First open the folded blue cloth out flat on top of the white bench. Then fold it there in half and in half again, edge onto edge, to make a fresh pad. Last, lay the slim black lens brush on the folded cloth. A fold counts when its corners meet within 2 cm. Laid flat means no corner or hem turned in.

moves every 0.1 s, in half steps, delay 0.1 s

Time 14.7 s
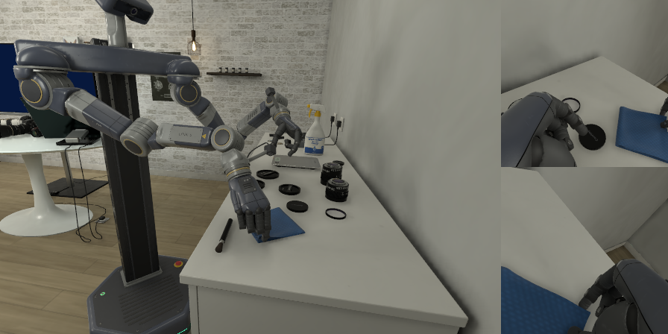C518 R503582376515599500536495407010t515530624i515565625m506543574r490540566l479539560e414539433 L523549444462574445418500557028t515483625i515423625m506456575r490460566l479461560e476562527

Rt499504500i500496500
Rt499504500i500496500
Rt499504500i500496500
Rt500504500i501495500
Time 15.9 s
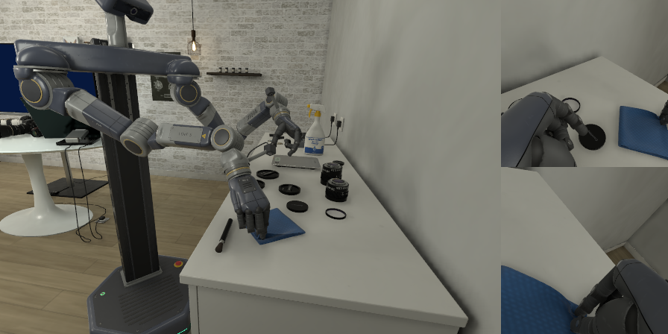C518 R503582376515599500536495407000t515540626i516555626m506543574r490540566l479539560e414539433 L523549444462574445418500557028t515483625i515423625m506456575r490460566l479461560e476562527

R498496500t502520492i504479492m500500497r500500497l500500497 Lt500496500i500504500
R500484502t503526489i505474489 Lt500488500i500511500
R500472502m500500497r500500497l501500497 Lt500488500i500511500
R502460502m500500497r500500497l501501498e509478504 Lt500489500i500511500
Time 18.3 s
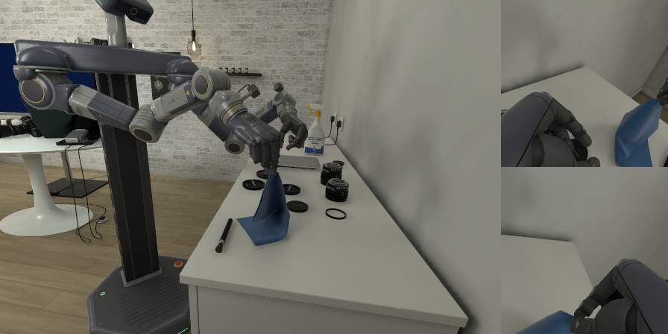C518 R508542383526596505570484430000t515539626i517552626m506545563r490543556l478542551e417530440 L524543437451563439422499562005t515468624i516439625m507456574r490460566l478461560e480560524

R494436519500468492500 L500482480493504507500
R491446517503466493500 L498480479493504507500
R489454516506466491500 L498482479493504507500
R487460516506466491500 L498484479493504505500
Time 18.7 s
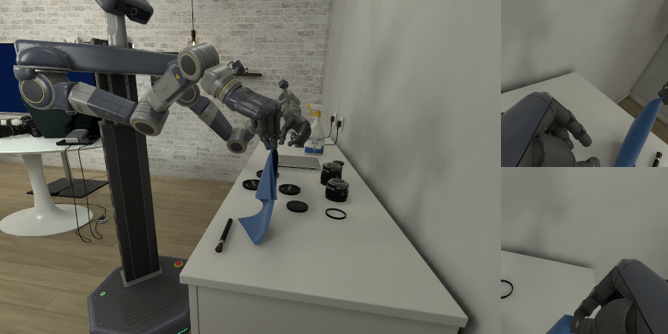C518 R508529387531594513584480450000t515539626i517552626m506545563r490543556l478542551e419524439 L524539433446556438424499565005t515468624i516439625m507456574r490460566l478461560e483558521

R486460518508466491500 L496482479493504505500e510490492
R484458519508466491500 L496480477493502505500e512490492
R484460521506466491500 L496482477493502505500
R484460521506466491500 L494482477493504507500
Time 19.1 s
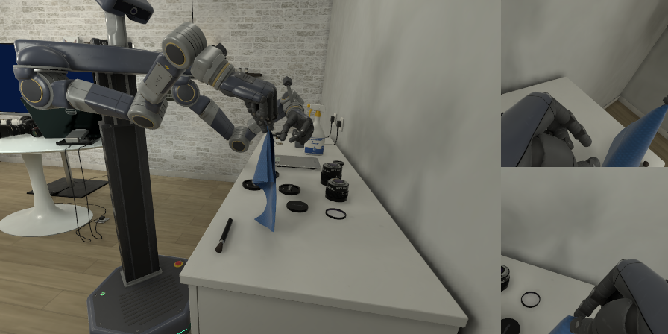C518 R505520392532591526593475473000t515539626i517551626m506545563r490543556l478542551e420518435 L524535427442551436426499567005t515468624i516439625m507456574r490460566l478461560e486556519

R484460519508466491500 L495480475493504507500
R484460519508466491500 L497480475493504505500
R482460519506468491500 L496480477493504505500
R485464517506472491500 L496482479493502505500
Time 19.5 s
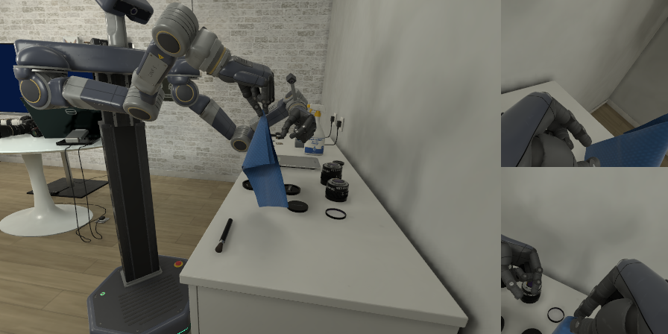C518 R502511397529588538595470496000t515539626i517551626m506545563r490543556l478542551e420512429 L524531422438545436428499569005t515468624i516439625m507456574r490460566l478461560e488555515

R487472516505476493500 L495486483493502503500
R490484510503486496500 L496492491
hold
hold
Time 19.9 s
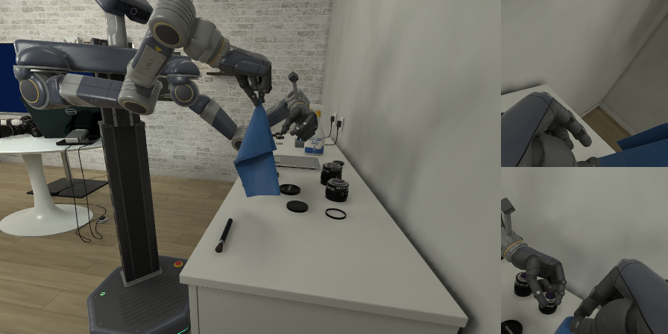C518 R500507400527585545594466509000t515539626i517551626m506545563r490543556l478542551e419507425 L523529418436541435429500570005t515468624i516439625m507456574r490460566l478461560e489554512

hold
hold
hold
hold
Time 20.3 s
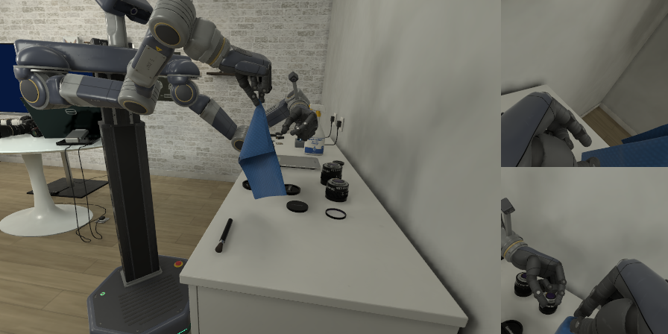C518 R500507400527585545594466509000t515539626i517551626m506545563r490543556l478542551e419507425 L523529419436541435429500570005t515468624i516439625m507456574r490460566l478461560e489554512

hold
hold
hold
hold
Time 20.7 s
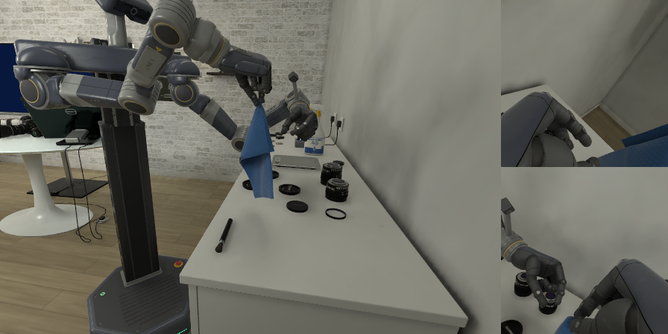C518 R500507400527585545594466509000t515539626i517551626m506545563r490543556l478542551e419507425 L523529419436541435429500570005t515468624i516439625m507456574r490460566l478461560e489554512

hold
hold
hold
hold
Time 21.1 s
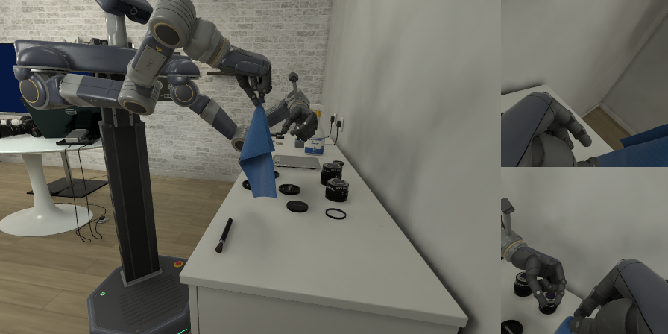C518 R500507400527585545594466509000t515539626i517551626m506545563r490543556l478542551e419507425 L523529419436541435429500570005t515468624i516439625m507456574r490460566l478461560e489554512

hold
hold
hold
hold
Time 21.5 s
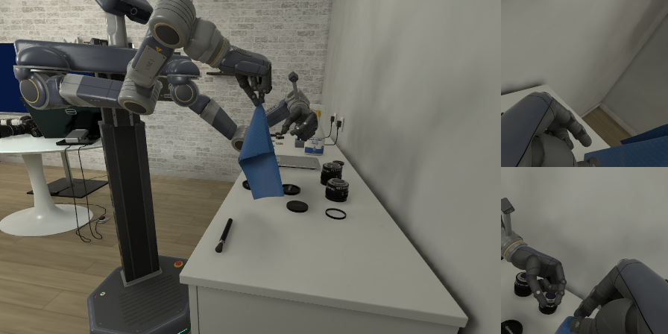C518 R500507400527585545594466509000t515539626i517551626m506545563r490543556l478542551e419507425 L523529419436541435429500570005t515468624i516439625m507456574r490460566l478461560e489554512

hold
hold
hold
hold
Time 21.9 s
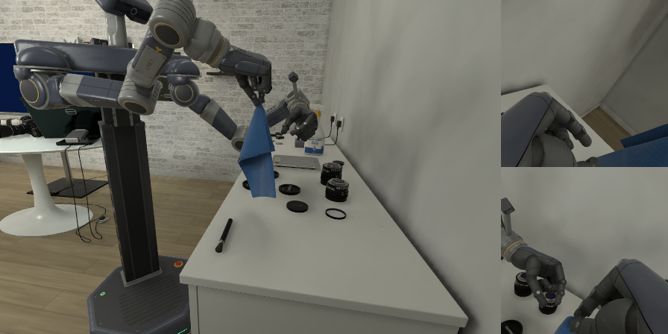C518 R500507400527585545594466509000t515539626i517551626m506545563r490543556l478542551e419507425 L523529419436541435429500570005t515468624i516439625m507456574r490460566l478461560e489554512

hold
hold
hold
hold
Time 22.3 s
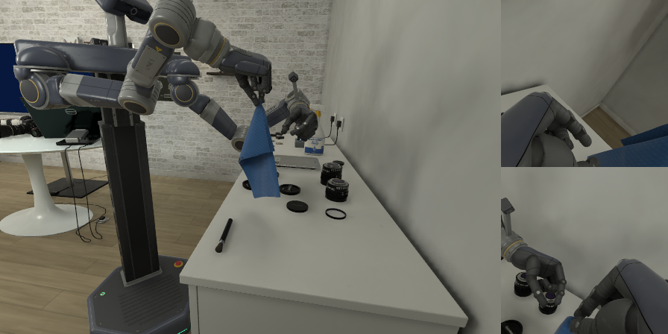C518 R500507400527585545594466509000t515539626i517551626m506545563r490543556l478542551e419507425 L523529419436541435429500570005t515468624i516439625m507456574r490460566l478461560e489554512

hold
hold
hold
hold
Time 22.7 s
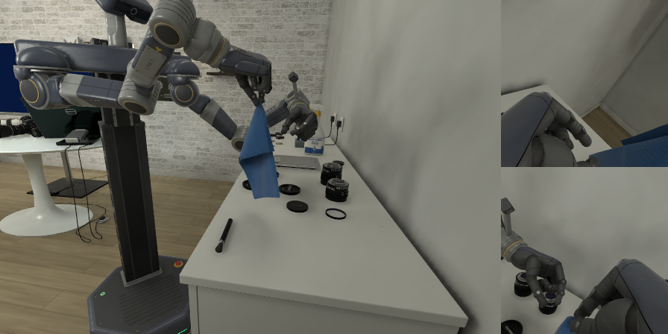C518 R500507400527585545594466509000t515539626i517551626m506545563r490543556l478542551e419507425 L523529419436541435429500570005t515468624i516439625m507456574r490460566l478461560e489554512

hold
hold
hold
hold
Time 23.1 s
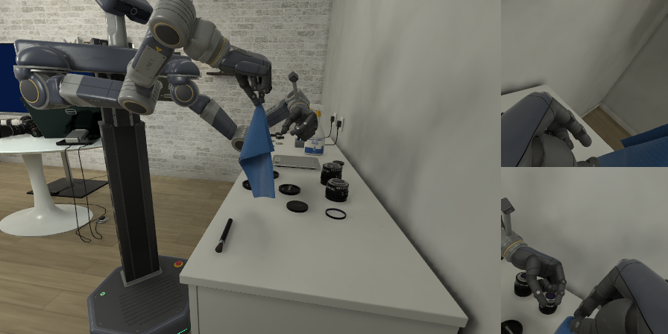C518 R500507400527585545594466509000t515539626i517551626m506545563r490543556l478542551e419507425 L523529419436541435429500570005t515468624i516439625m507456574r490460566l478461560e489554512

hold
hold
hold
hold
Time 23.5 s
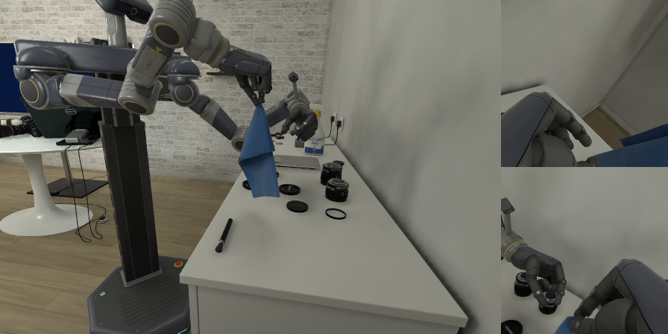C518 R500507400527585545594466509000t515539626i517551626m506545563r490543556l478542551e419507425 L523529419436541435429500570005t515468624i516439625m507456574r490460566l478461560e489554512

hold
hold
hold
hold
R491498504498488498500 L493498493502512498500
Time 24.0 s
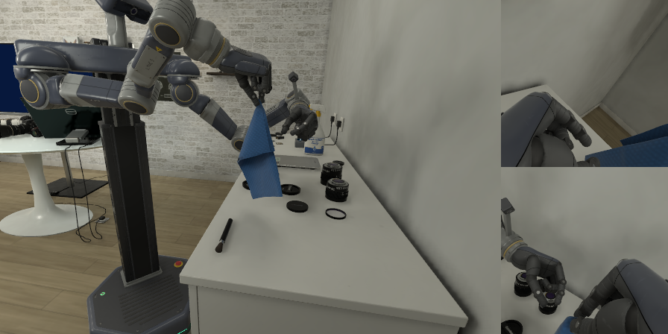C518 R500507400527585545594466509000t515539626i517551626m506545563r490543556l478542551e419507425 L523529419436541435429500570005t515468624i516439625m507456574r490460566l478461560e489554512

R484498509494476497500 L488496486503524496500
R480500508493472497500 L487494481503530493500
R478502510493470497500 L487494481504534491500
R477500512493470495500 L485494483503534493500
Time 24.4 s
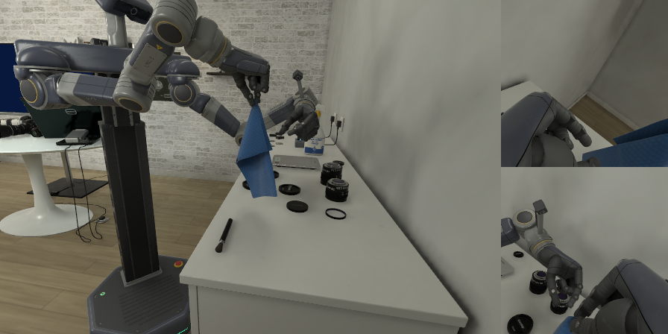C518 R498507401521587545590465526000t515539626i517551626m506545563r490543556l478542551e418505421 L521528416427545449443501582005t515468624i516439625m507456574r490460566l478461560e493549508

R477498512493470495500 L483494483503534493500
R475500512493470497500 L483494483503534493500
R475500512493470495500 L483494481503534493500
R477500512491472492500 L483496481503534493500e519444453
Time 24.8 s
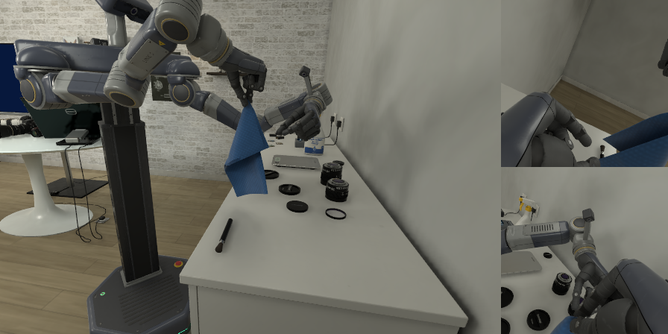C518 R493507404513589544580464548000t515539626i517551626m506545563r490543556l478542551e416501415 L518528413418550471467501594005t515468624i516439625m507456574r490460566l478461560e499540499

R477500514491476492500 L483496481503532493500
R477500514491480492500 L486494485501528492500
R482500511493484493500 L486496487501524494500
R489500506 L491496492503514496500
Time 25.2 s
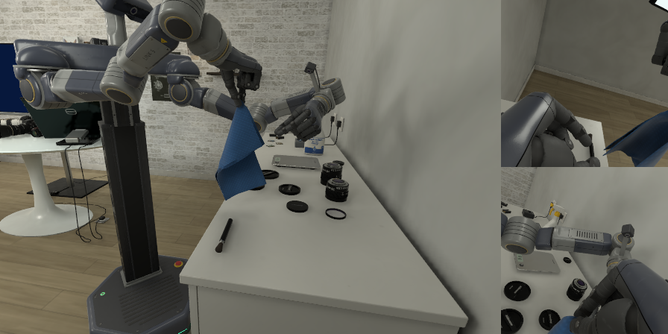C518 R489508406511591540568463564000t516539626i517551626m506545563r490543556l478542551e415499414 L516527409417555491490501600005t515468624i516439625m507456574r490460566l478461560e502529489

R491498502498498500500
L496498501
R495498503
hold
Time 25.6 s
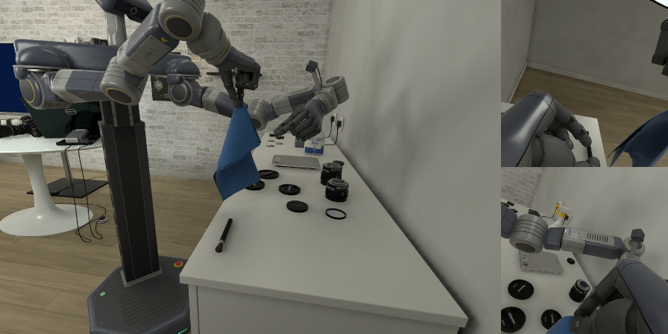C518 R488508406511591539566464566000t516539626i517551626m506545563r490543556l478542551e416499414 L515527409417556496494500600005t515468624i516439625m507456574r490460566l478461560e502525485

hold
R494500501
hold
hold
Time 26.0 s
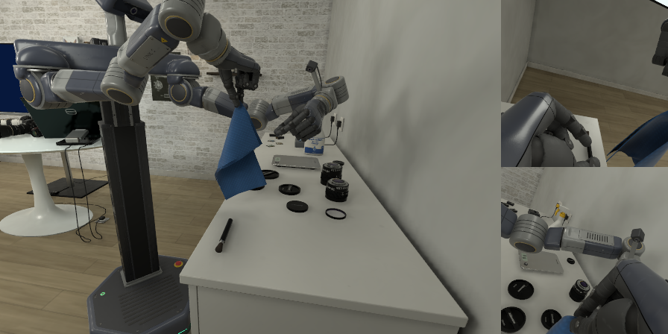C518 R488508406511591539566464566000t516539626i517551626m506545563r490543556l478542551e416500414 L515527409417556495494500600005t515468624i516439625m507456574r490460566l478461560e502525485

hold
hold
hold
hold
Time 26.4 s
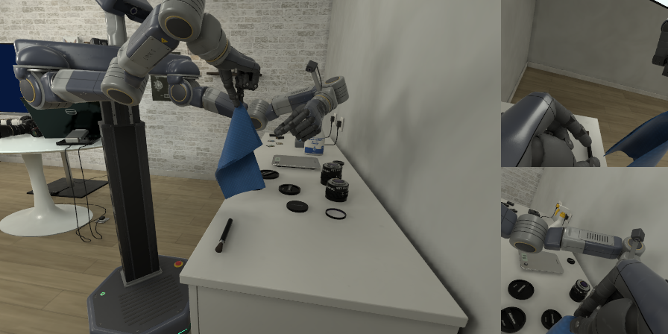C518 R488508406511591539566464566000t516539626i517551626m506545563r490543556l478542551e416500414 L515527409417556495494500600005t515468624i516439625m507456574r490460566l478461560e502525485

hold
hold
hold
hold
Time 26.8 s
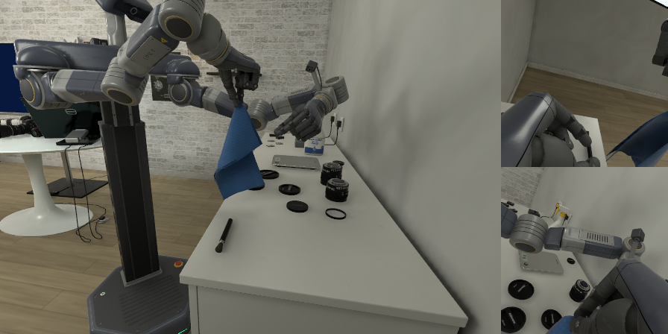C518 R488508406511591539566464566000t516539626i517551626m506545563r490543556l478542551e416500414 L515527409417556495494500600005t515468624i516439625m507456574r490460566l478461560e502525485

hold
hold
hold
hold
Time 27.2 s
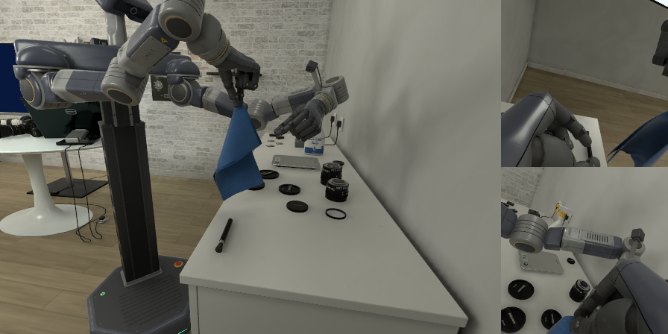C518 R488508406511591539566464566000t516539626i517551626m506545563r490543556l478542551e416500414 L515527409417556495494500600005t515468624i516439625m507456574r490460566l478461560e502525485

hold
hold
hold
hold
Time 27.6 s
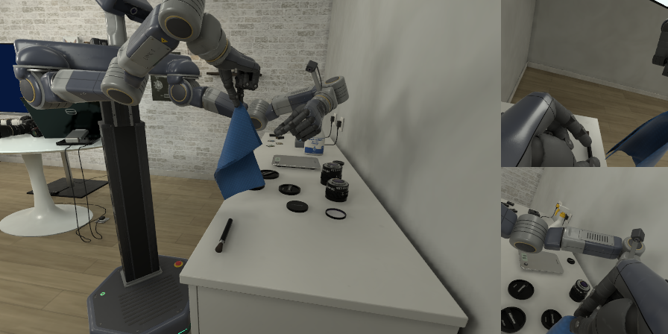C518 R488508406511591539566464566000t516539626i517551626m506545563r490543556l478542551e416500414 L515527409417556495494500600005t515468624i516439625m507456574r490460566l478461560e502525485

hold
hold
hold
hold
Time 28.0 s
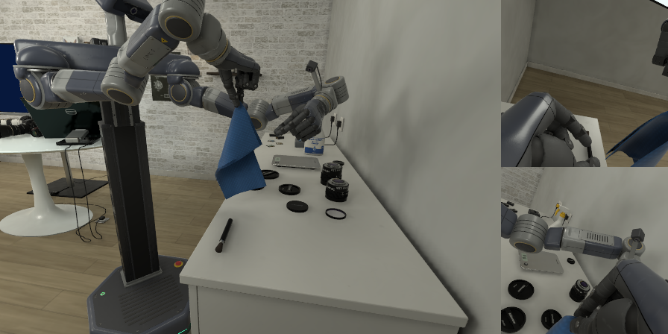C518 R488508406511591539566464566000t516539626i517551626m506545563r490543556l478542551e416500414 L515527409417556495494500600005t515468624i516439625m507456574r490460566l478461560e502525485

L479510506500486502500
L460518509499474504500
L456518506497476504500
L457516500497484504500
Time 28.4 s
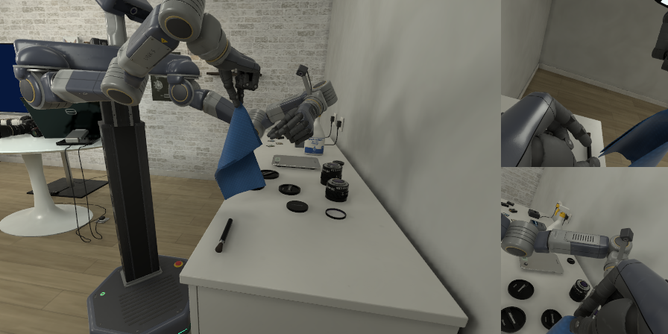C518 R488508406511591539566464566000t516539626i517551626m506545563r490543556l478542551e416500414 L510530409417554485482500598005t515468624i516439625m507456574r490460566l478461560e501535492

L464514499500492502500
L471508503
L477506512
L484504519
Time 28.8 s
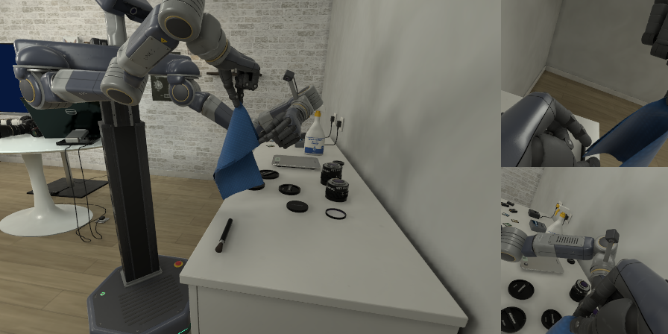C518 R488508406511591539566464566000t516539626i517551626m506545563r490543556l478542551e416500414 L503533409418553480477500597005t515468624i516439625m507456574r490460566l478461560e497544497

L489500514e500504512
hold
hold
hold
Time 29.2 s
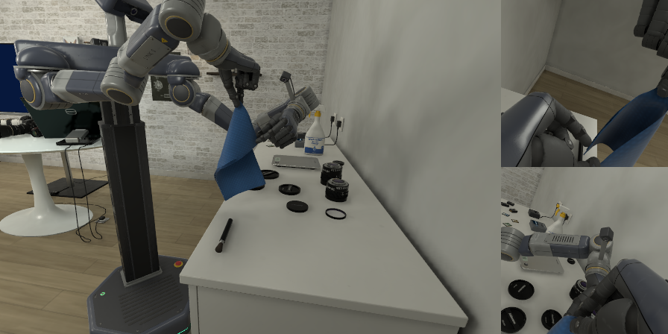C518 R488508406511591539566464566000t516539626i517551626m506545563r490543556l478542551e416500414 L502533412418553480477500597005t515468624i516439625m507456574r490460566l478461560e496546500

hold
hold
hold
hold
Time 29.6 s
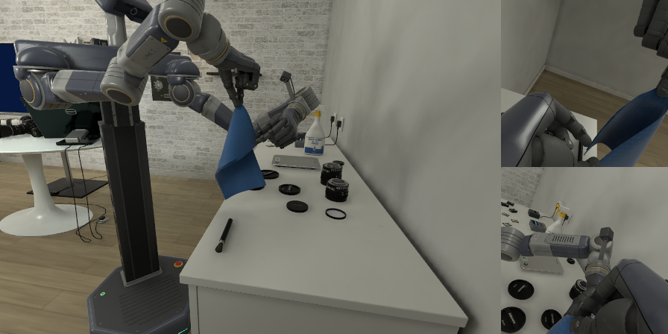C518 R488508406511591539566464566000t516539626i517551626m506545563r490543556l478542551e416500414 L502533412418553480477500597005t515468624i516439625m507456574r490460566l478461560e496546500

hold
hold
hold
hold
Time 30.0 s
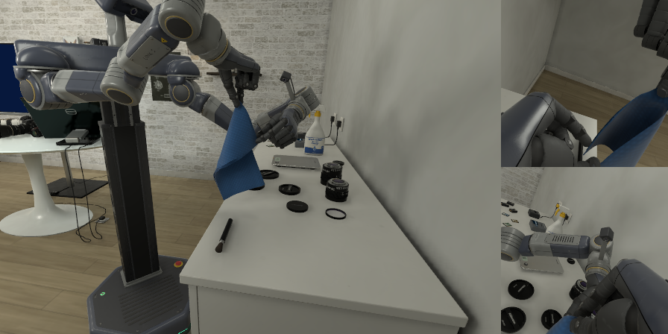C518 R488508406511591539566464566000t516539626i517551626m506545563r490543556l478542551e416500414 L502533412418553480477500597005t515468624i516439625m507456574r490460566l478461560e496546500

hold
hold
hold
hold
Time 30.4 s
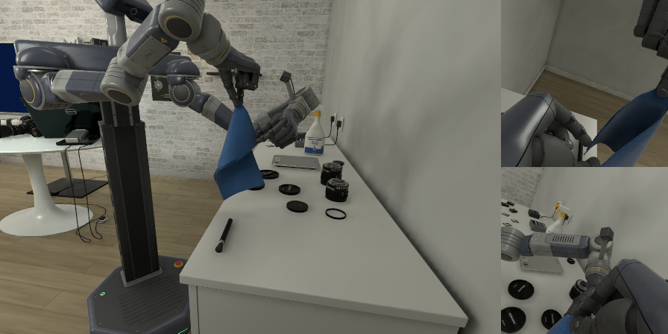C518 R488508406511591539566464566000t516539626i517551626m506545563r490543556l478542551e416500414 L502533412418553480477500597005t515468624i516439625m507456574r490460566l478461560e496546500

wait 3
L499498504
L502498509
L503498507
hold
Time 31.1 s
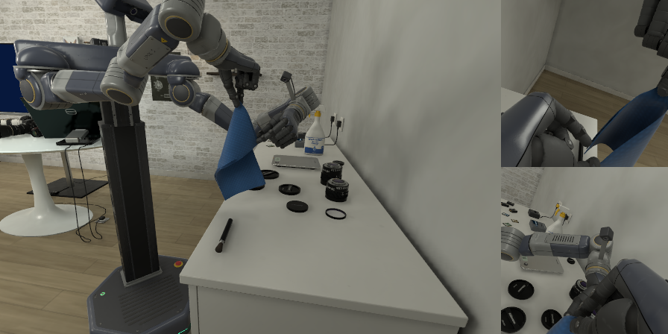C518 R488508406511591539566464566000t516539626i517551626m506545563r490543556l478542551e416500414 L502533413418553480477500597005t515468624i516439625m507456574r490460566l478461560e496546500

hold
hold
hold
L497498504
L501496506
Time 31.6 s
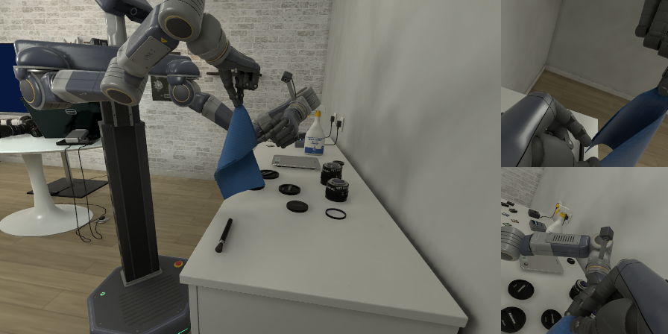C518 R488508406511591539566464566000t516539626i517551626m506545563r490543556l478542551e416500414 L503533413418553480477500597005t515468624i516439625m507456574r490460566l478461560e496545500

hold
hold
hold
hold
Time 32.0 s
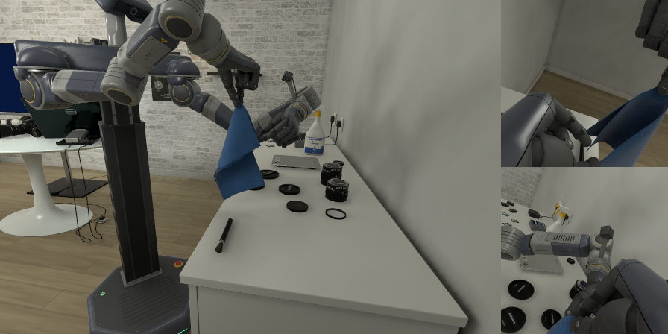C518 R488508406511591539566464566000t516539626i517551626m506545563r490543556l478542551e416500414 L503533413418553480477500597005t515468624i516439625m507456574r490460566l478461560e496545500

hold
hold
hold
hold
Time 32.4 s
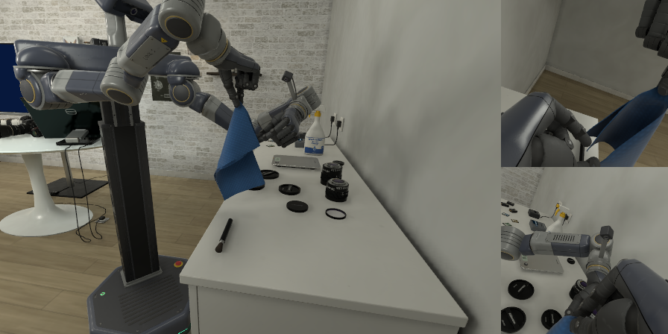C518 R488508406511591539566464566000t516539626i517551626m506545563r490543556l478542551e416500414 L503533413418553480477500597005t515468624i516439625m507456574r490460566l478461560e496545500

L496500497500508500500
L495502495500518500500
L494502491500522500500
L494502491500524500500
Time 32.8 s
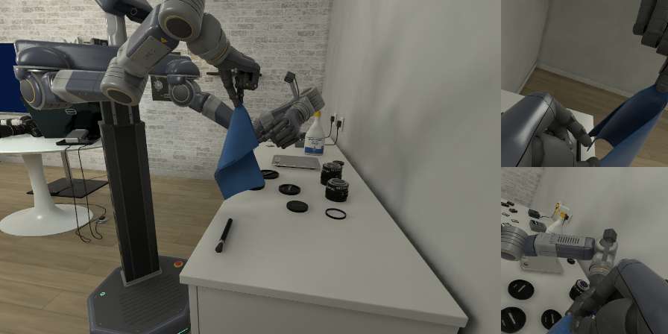C518 R488508406511591539566464566000t516539626i517551626m506545563r490543556l478542551e416500414 L503534413416553488486500599005t515468624i516439625m507456574r490460566l478461560e497543498

L495502493500522500500
L495500495500518500500
hold
hold
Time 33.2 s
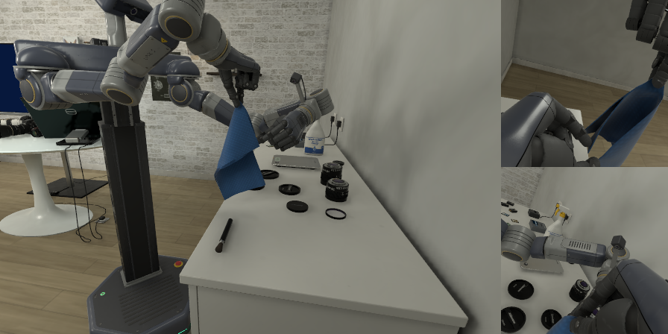C518 R488508406511591539566464566000t516539626i517551626m506545563r490543556l478542551e416500414 L502534412415552501501500600005t515468624i516439625m507456574r490460566l478461560e499538491

hold
hold
hold
L496500499
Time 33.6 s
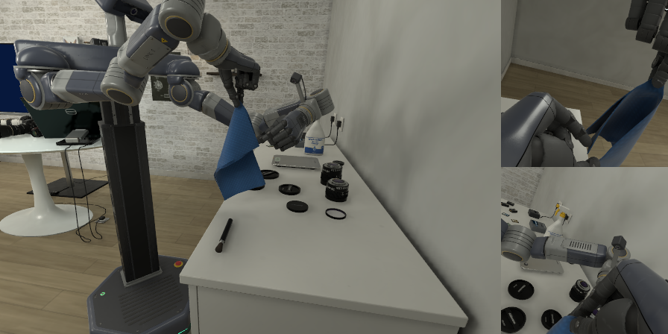C518 R488508406511591539566464566000t516539626i517551626m506545563r490543556l478542551e416500414 L502534412415553501501500600005t515468624i516439625m507456574r490460566l478461560e499538490

hold
hold
L496498501
L488500498500488498500
L480500496500472498500
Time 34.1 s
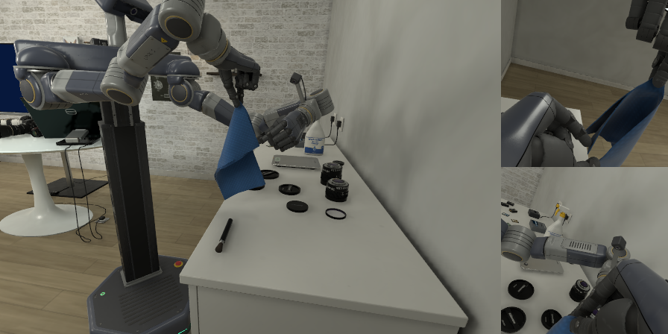C518 R488508406511591539566464566000t516539626i517551626m506545563r490543556l478542551e416500414 L502534412415553501501500600005t515468624i516439625m507456574r490460566l478461560e499538490

L476500498500466500500e479544547
L478498498500464500500
L480500496500466500500
L484500497500472502500
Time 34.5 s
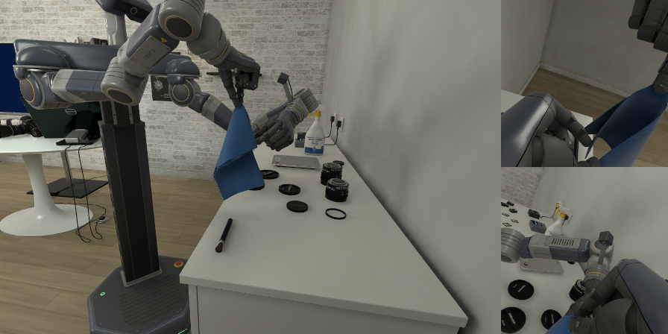C518 R488508406511591539566464566000t516539626i517551626m506545563r490543556l478542551e416500414 L498535410418553480477500597005t515468624i516439625m507456574r490460566l478461560e495547499

L490498498500484500500
L494498501500494500500
hold
hold
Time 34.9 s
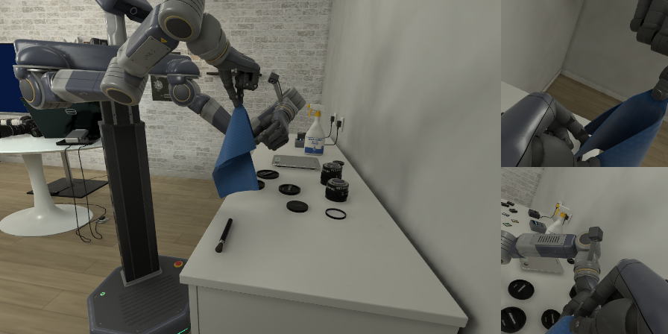C518 R488508406511591539566464566000t516539626i517551626m506545563r490543556l478542551e416500414 L497535409421553469463500593005t515468624i516439625m507456574r490460566l478461560e492552503

hold
hold
hold
hold
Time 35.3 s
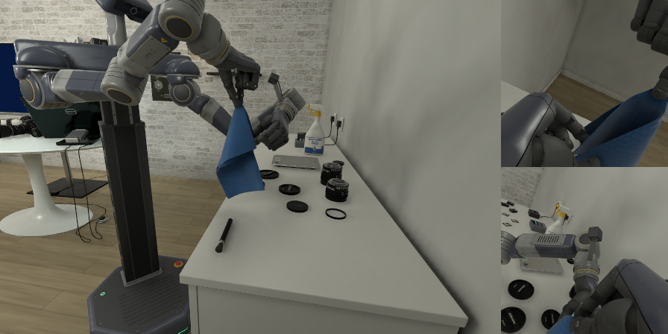C518 R488508406511591539566464566000t516539626i517551626m506545563r490543556l478542551e416500414 L497535409421553469463500593005t515468624i516439625m507456574r490460566l478461560e492552503

hold
hold
hold
hold
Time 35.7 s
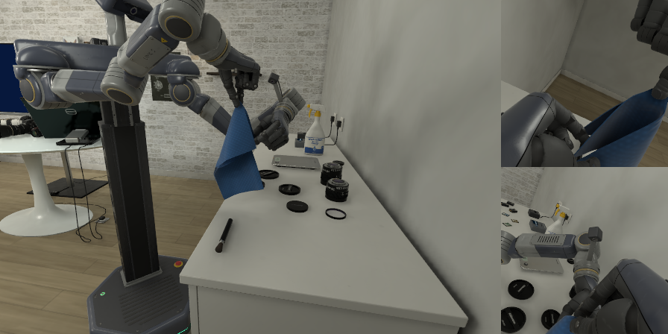C518 R488508406511591539566464566000t516539626i517551626m506545563r490543556l478542551e416500414 L497535409421553469463500593005t515468624i516439625m507456574r490460566l478461560e492552503

hold
hold
hold
hold
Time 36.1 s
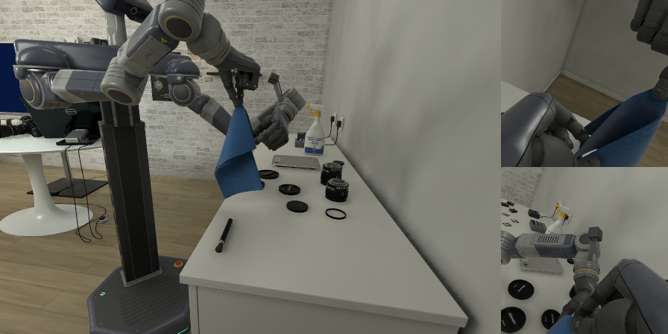C518 R488508406511591539566464566000t516539626i517551626m506545563r490543556l478542551e416500414 L497535409421553469463500593005t515468624i516439625m507456574r490460566l478461560e492552503

hold
L500498498500512500500
L505498497500522500500
L505496495500528498500
L505496495500530498500
